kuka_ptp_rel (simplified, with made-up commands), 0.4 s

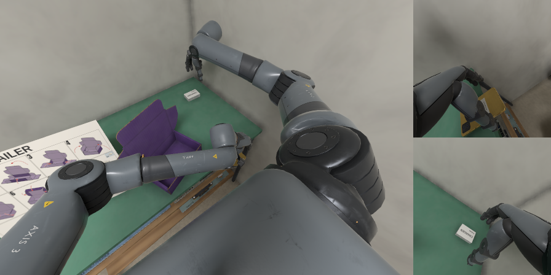R joints 46 60 -37 78 58 -61 23, 714 -393 201, -2 0 -100, 100 -1 -2, 87, tips 17 -5 124, 28 98 125, 6 99 124, -13 40 66. L joints 71 -6 -93 86 47 -45 32, 293 -338 63, 1 1 -100, -6 100 1, 96, tips 17 10 123, 29 -103 125, 6 -103 125, -13 -40 67. Torso joints 741. Base. Head -35 55. Camera 109 -41 635, 47 -33 -82, -57 -82 0

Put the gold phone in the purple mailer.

R: PTP_REL {A1 1.32, A2 -1.51, A3 -0.64, A4 -1.05, A5 -0.23, A6 -0.33, A7 -0.53}
R: GRIP(86.9)
L: PTP_REL {A1 -0.20, A2 1.04, A3 0.09, A4 0.53, A5 -0.33, A6 0.00, A7 0.26}
L: GRIP(96.0)
SET_base({forward -0.1, left 0.0, turn_left 0.05})
